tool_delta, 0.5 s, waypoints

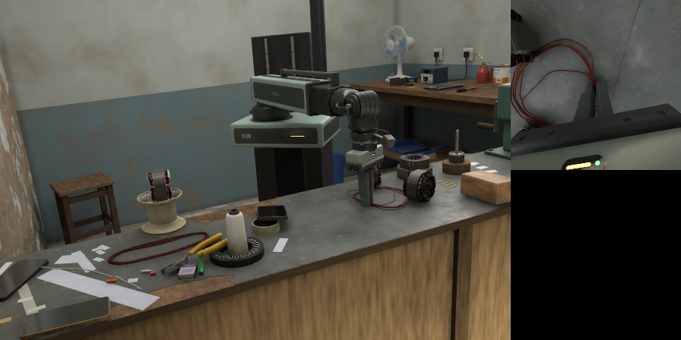R 259 441 1151, 2 100 -2, -68 -1 -73, 6. Camera 454, -2 28 96, 100 9 0

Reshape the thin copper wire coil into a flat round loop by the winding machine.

R488519500500500514502
